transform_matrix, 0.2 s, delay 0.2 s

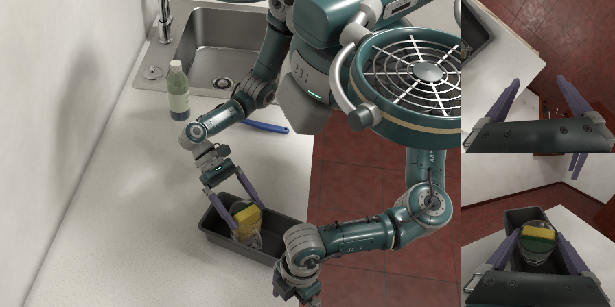R 312 32 105, -8 86 -50, 100 10 0, 76. L 397 295 157, 0 0 -100, 0 100 0, 80. Camera 779 620 1144, -39 -55 -74, -81 58 0
right matrix: -0.052 0.995 -0.081 0.312 0.496 0.096 0.863 0.032 0.867 0.005 -0.498 0.105; gripper: 0.076
left matrix: -1.000 0.000 0.000 0.397 0.000 1.000 0.000 0.295 0.000 0.000 -1.000 0.157; gripper: 0.080

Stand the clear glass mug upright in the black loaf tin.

right matrix: -0.052 0.995 -0.081 0.313 0.495 0.096 0.863 0.032 0.867 0.005 -0.498 0.098; gripper: 0.080
